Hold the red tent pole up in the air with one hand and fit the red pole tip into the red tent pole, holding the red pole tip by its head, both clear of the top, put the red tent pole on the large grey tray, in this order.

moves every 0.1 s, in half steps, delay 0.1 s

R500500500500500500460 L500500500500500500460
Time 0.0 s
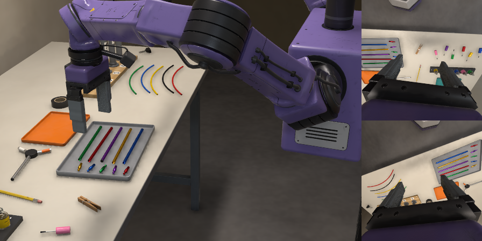C526 R482608615500600500464500407094e564541597 L451621495500600500463500407094e512557438

R499504493500496500460 L498502504500502500460
R496512484500490500460 L496506507500508500460
R488528461501478501463 L490516515500518500466
R482548437500464503500 L482526525500532500500
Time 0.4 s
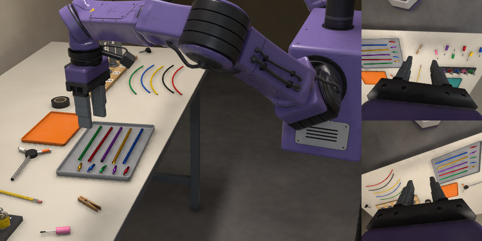C526 R482609614500600500466500406027e563541597 L451622496500600500462500408033e512557438

R476564413501450504500e486510502 L473538536500542500500
R471576399500440506500 L469544543500550500500
R468580390500434506500 L466548548500554500500
R467584386498432507500 L466548548501556501500
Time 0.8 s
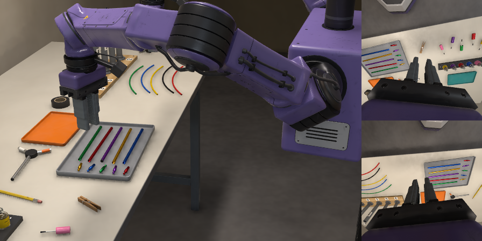C526 R479617602498600501488500401017e561542597 L448626500500600500445500417020e507560442

R467584383498430507500e456536494 L466550548501558501500
R468584382498430507500e452544499 L466550548501558501500
R467584383498430507500 L466550548500558500500
R468584384497432506500e444558495 L467548550500558500500
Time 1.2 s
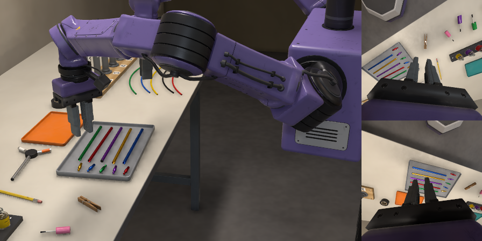C526 R473631584495600499526500403017e555547596 L442634508500600500422500438020e500565449

R467584386497432506500e441566490 L467548550501558501500e463544546
R467586383494432505500e440576485 L466548548501558501500e466546546
R467586383494430505500e440586483 L466550548501556501500e467548547
R467586383494430505500e441596476 L465550547501556501500e472548551
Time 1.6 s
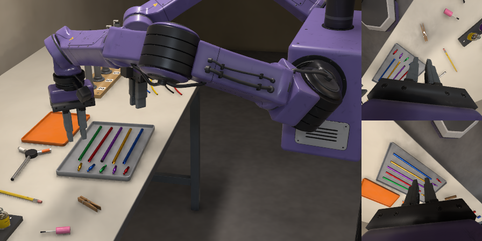C526 R468644566494600495560500420017e545558594 L437642516501600500406500466020e494571457

R467586386494432505500e443606469 L466550548501556501500
R467588386494432505500e449616455 L466552548501556501500
R469586394496438504500e458622452 L469552546501552501500
R474580409496446504500e467620454 L473552539501544501500
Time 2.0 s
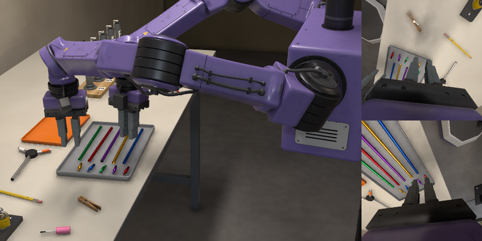C526 R462660545495599489588499452017e536574589 L430651525501600500400501500020e490579466

R482564434497462503500e480598464 L481544526500532503500
R488544461497478503500e489566477 L488530517500520503500
R495524483499490501500e496536490
L500506503
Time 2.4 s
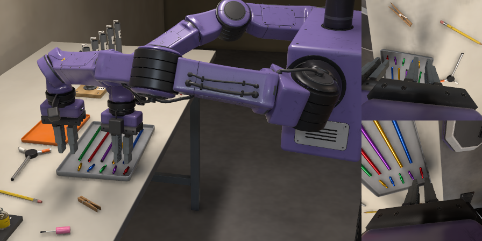C526 R460670534496599487596500472017e532591582 L427658529500600500402500518020e488585473

hold
L500500500500500500500
hold
hold
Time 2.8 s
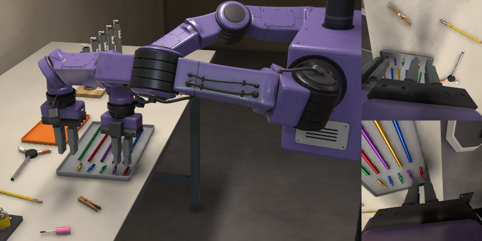C526 R459671534496599487596500473017e531593582 L427658529500600500402500519020e487586473

hold
R500506500500498500500
R500514500500496500500
R500528500500494500500
R500538500500494500500
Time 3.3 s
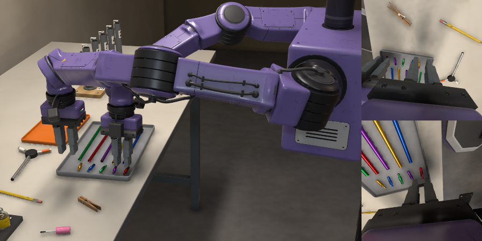C526 R459671534496599486596500473017e531593582 L427658529500600500402500519020e487586473

R500538500
R500530500
R501518501
hold
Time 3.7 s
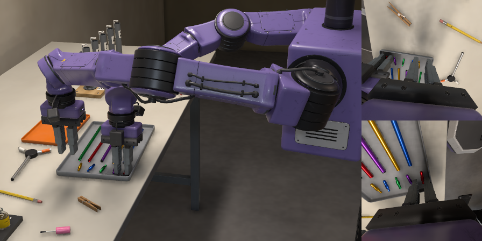C526 R459677534497599486597500476017e531597580 L427658529500600500402500519020e487586473

hold
R500500500
hold
R500500500500500500483
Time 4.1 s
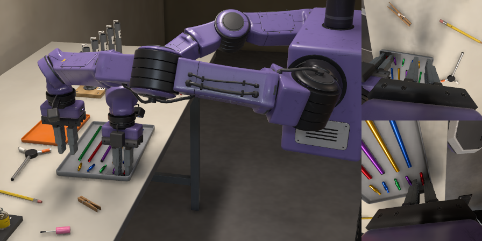C526 R460678534497599486597500476017e531598581 L427658529500600500402500519020e487586473

hold
hold
hold
hold
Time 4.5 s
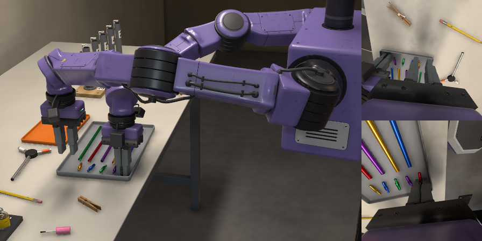C526 R460678534497599486597500476007e531598580 L427658529500600500402500519020e487586473

hold
hold
R500486500
R500468500
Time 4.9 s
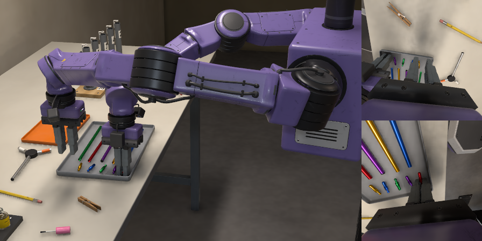C526 R460678534497599486597500476007e531598581 L427658529500600500402500519020e487586473

R500436500501498501500
R503410503501494501500
R505396509505482506500 L503500503
R509400516508466512500 L503502509
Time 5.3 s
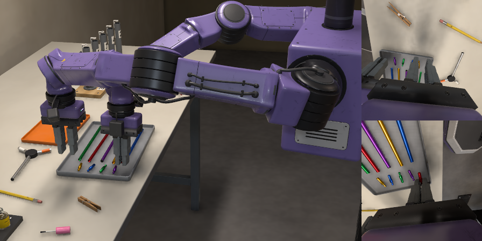C526 R459670534496599487597501477007e531593582 L427658529500600500402500519020e487586473

R511428526514446520500 L508510523
R515456533516430526500 L513516543
R516480537516420532500 L521526566
R519492540513416534500e525446573 L526534586
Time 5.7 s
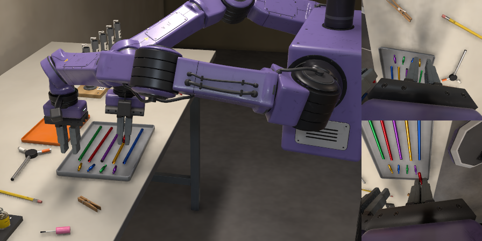C526 R461657538488599492599512507007e534580588 L428660533500600500402500519020e487586475

R519496540507414537500e527456584 L531540597
R519498540503412538500e531468594 L532540601
R517500539497410538500e532486607 L532538599
R517500539492408538500 L528536591
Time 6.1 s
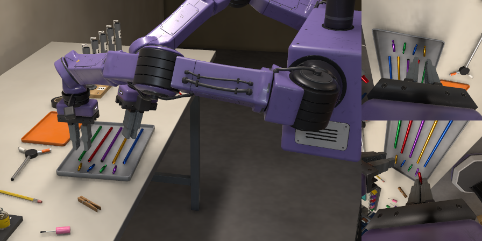C526 R464656545473595487580530552007e538573601 L433666548500600500402500519020e488590487

R517500539488408536500 L522528573
R517500539483410535500 L515522551
R517500536481414532500 L508510529
R516500534481420526500
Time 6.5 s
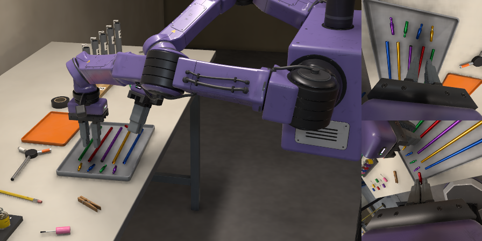C526 R467656551466587465537547580007e543576620 L436670559500600500402500519020e491595498

R511500526484438521500
R507500519488456514500 L500500500
R504500510491476508500
hold
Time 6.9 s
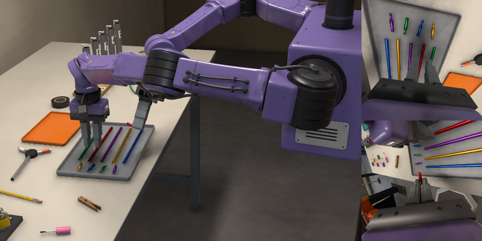C526 R468656555472580447504556583007e548588633 L437671560500600500402500519020e491596499

hold
hold
hold
L501506499
L501514499
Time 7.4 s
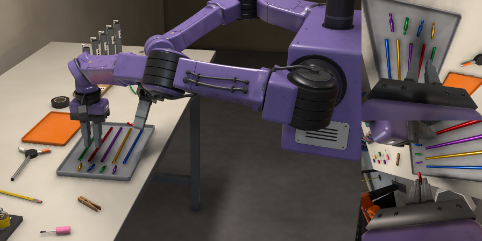C526 R469656555473579445501558582007e549591634 L437671560500600500402500519020e491596499

L501528499
L501536499
L500536500
L500530500
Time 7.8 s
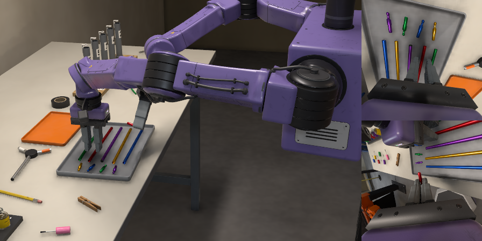C526 R468656555473579445501558582007e548590634 L437675560500600500402500519020e491598500

L500518500
hold
hold
hold
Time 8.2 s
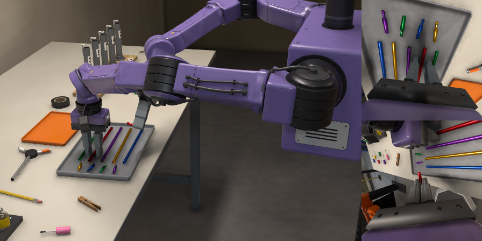C526 R468656555473579445501558582007e548590634 L437678560500600500402500519020e491600501

L500500500500500500480
hold
hold
hold
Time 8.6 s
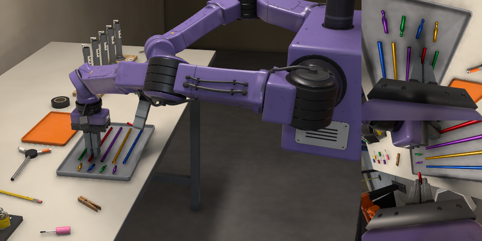C526 R468656555473579445501558582007e548590634 L437678560500600500402500519007e491600501

R500500500
hold
hold
hold
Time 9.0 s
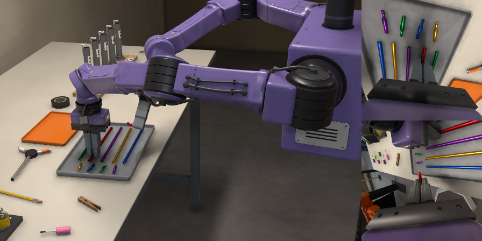C526 R468656555473579445501558582007e548590634 L437678560500600500402500519007e491600501

L500486500
L500470500
R500502500 L500438500500498500500e495470489
L501412499500494497500e496460484
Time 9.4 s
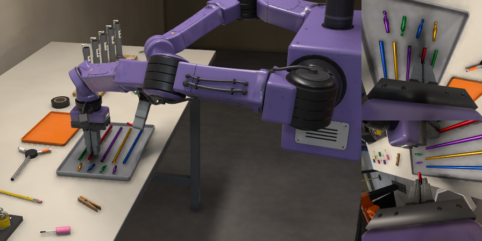C526 R468656555473579445501558582007e548591634 L437677560500600500402500519007e491599500

R499504499 L504388499503482492500
L508380500506466483500
R497502500 L513394502512446475500
R496502501 L514416503517432468500
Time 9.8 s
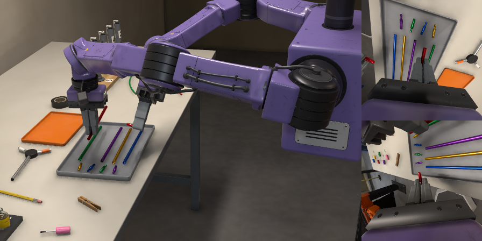C526 R468657555473579445501558582007e548591634 L437659560504600502400504508007e491592498

R494502503 L514448503522422465500
R493502501 L514472503526418467500
R493500501 L514490503532418470500e480488415
R493500501 L516496502535418473500e482486393
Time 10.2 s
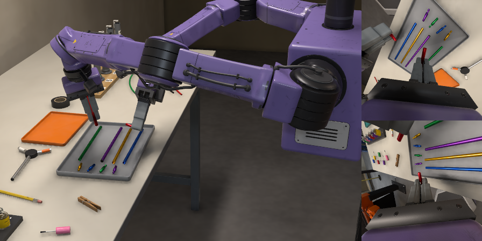C526 R467657556473579445501558582007e548591634 L440650561517597519408523468007e490588493

R493500501 L517498503537420478500e488482382
R493498501 L517498503539420483500e495478381
R493500501 L517500503541422489500e504478381
R493500501 L517500503541424494500e510476391
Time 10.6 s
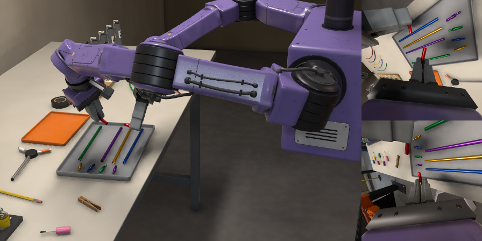C526 R466657556473579445501558582007e547592633 L442650562513588545433542438007e488585476

R491500503 L514500503537434498500
R491498503 L513498502530448499500
R490496504 L507498502520466501500
R487496504 L504498502511482500500
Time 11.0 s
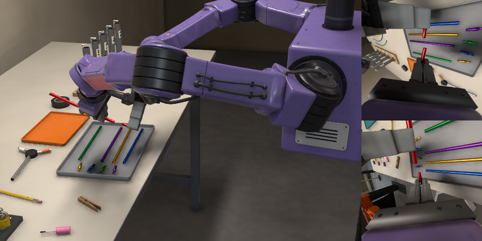C526 R465657556473579445501557582007e547592633 L444650562497579562456554428007e490581462

R487496504 L501500501
R490496504
hold
hold
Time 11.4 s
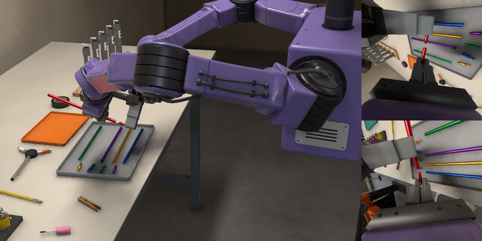C526 R463656557473579445501558582007e546593632 L444650562492576565462558428007e490580459

hold
hold
R496500498501500501500
R492500500501502504500
R487498498501502507500
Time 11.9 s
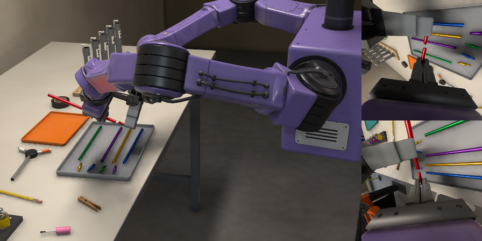C526 R463656557472579445501557582007e546593632 L444650562492576565462558428007e490580459

R487498501
R486496502
R487496504
R487496504
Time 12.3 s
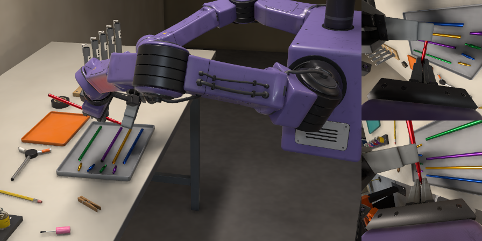C526 R461656557470578446500557582007e546593631 L444650562492576565462558428007e490580459

R487494504
R486494505
R484494504 L503500500500500500500
R483494505
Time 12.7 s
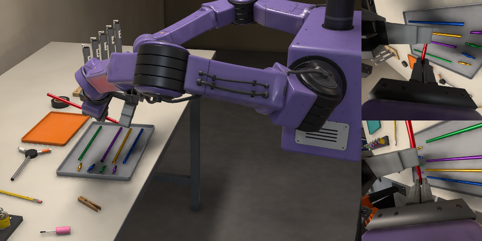C526 R459655557470578445500557582007e545593630 L444650562491575565462558428007e490579459

R483494505
R483494505
R481494507
R483494505
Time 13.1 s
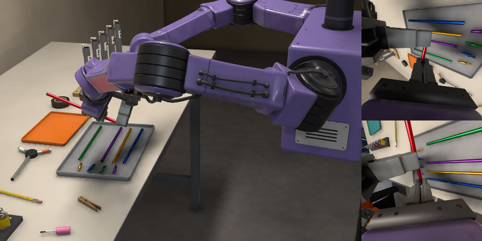C526 R457654558470578445500557582007e544594629 L444650562490575565462558428007e491579459

hold
hold
hold
R497498503
R500500503
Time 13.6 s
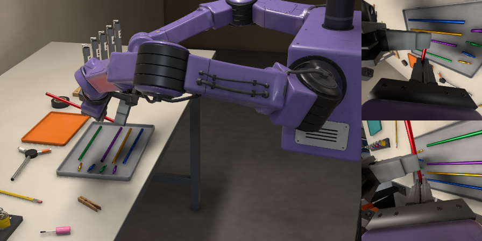C526 R456654558471579445500557582007e544594628 L443650562490575565462558428007e491579459

R503500500
R506502500
R507502499
R510502499
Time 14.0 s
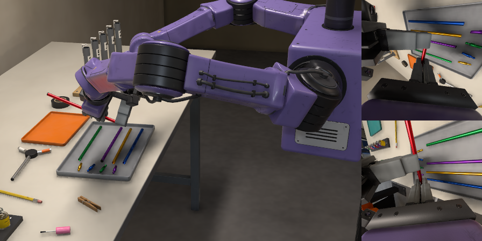C526 R457655558470578445500557582007e544594629 L444650562491575565462558428007e491579459

R509502497
hold
hold
hold
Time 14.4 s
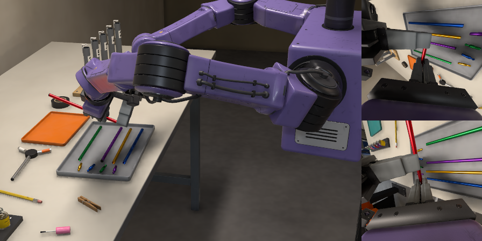C526 R457655558469578446500557582007e545593630 L445650562492575565462558428007e491579459

R501500499500498500523
R500500500
R500498503
R505494506
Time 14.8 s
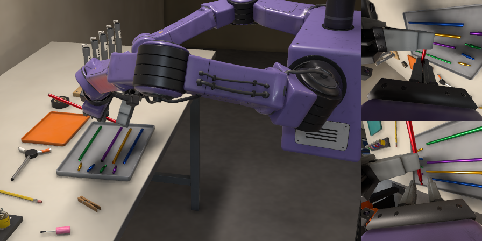C526 R458655558470578446500557582030e545593630 L445650562492575565462558428007e491579459

R519482518
R539468532 L500500500497504500500
R561448553 L497500500490516498500
R579434566e577452570 L496498501483530499500
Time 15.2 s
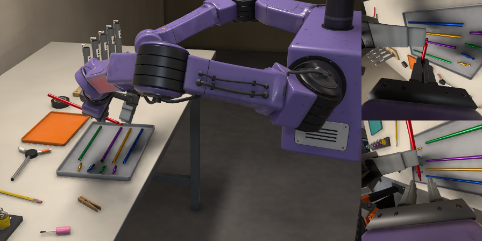C526 R461652561470578446500557582030e547592632 L444650562492576565461557428007e490579459

R590426575 L492498500475548499500
R590426575 L489498500467562500500
R579436563500500497500 L487500498462572506500
R561450550 L486500500460576510500
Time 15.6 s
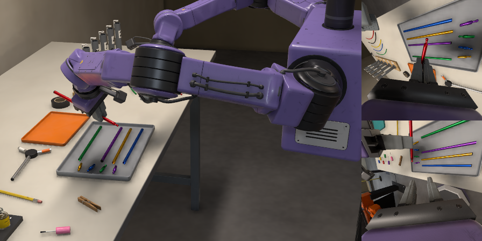C526 R474640572469578446500557582030e560585644 L443650562508584553443548433007e489583466

R537470531 L487500501460580516500
R519484515 L486500500461580520500
R508494506 L486504500464582523500
L484512498467582529500
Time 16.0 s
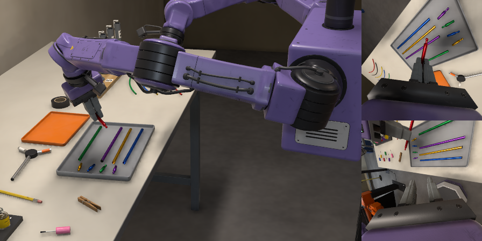C526 R480635577470578446500557582030e569582649 L441650562518593531418532453007e488586485

L486534500471582533500e518526574
L487560498475580535500e511528547
L487590498481570532500e505536523
L487612498486556526500
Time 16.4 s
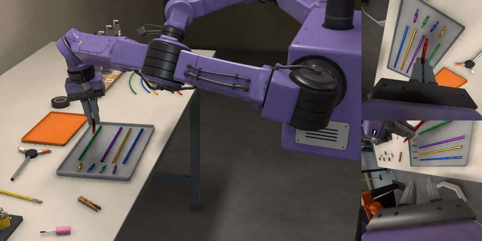C526 R481635578470578446500557582030e569582649 L439656562510599506401510496007e491590498

R499500499 L492614500492538518500
L496604501497522511500
L499576501
L500550500
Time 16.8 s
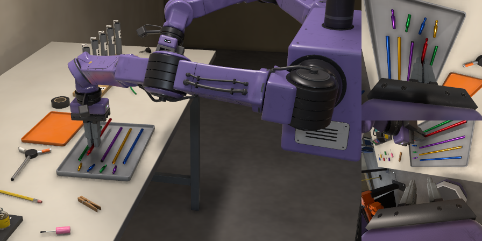C526 R480635578470578446500557582030e569582649 L437673562501600500401501517007e492598501

L499526499
hold
L500504500
L500502500500500500510
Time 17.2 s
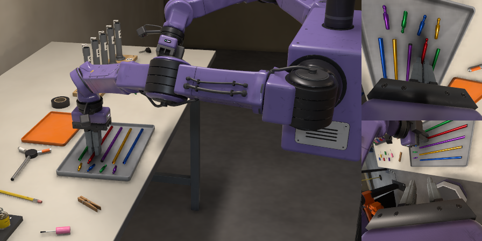C526 R480635578470578446500557582030e569582649 L437678562500600500402500517007e492601502

L500502500500500500509
hold
hold
hold
